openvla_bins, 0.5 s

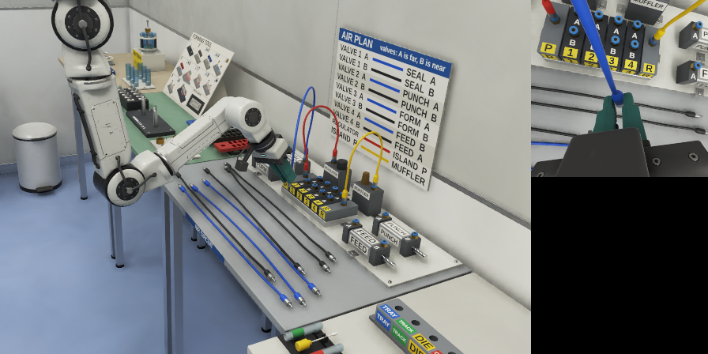R 59 -1 1505, 48 67 57, 71 8 -70, 12. Base. Camera 1615, 5 -91 -42

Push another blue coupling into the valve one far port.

162 101 214 192 176 127 1 128 128 128
